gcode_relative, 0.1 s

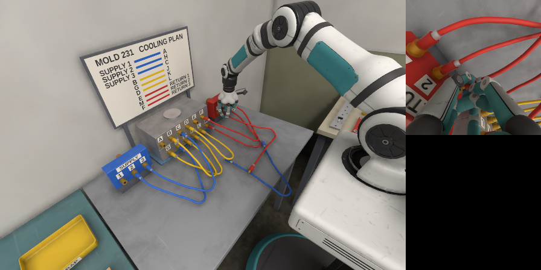R 691 -254 83, 8 1 -100, -12 99 0, 16, tips 0 -7 146, -15 4 119, 9 18 149, -11 18 151, 21 7 91. Base. Camera 140 459 678, 57 -53 -63, -73 -68 -9

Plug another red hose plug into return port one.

G91 G1 X3.1 Y-0.1 Z0.0 A0.0 B0.0 C0.0 S1.0
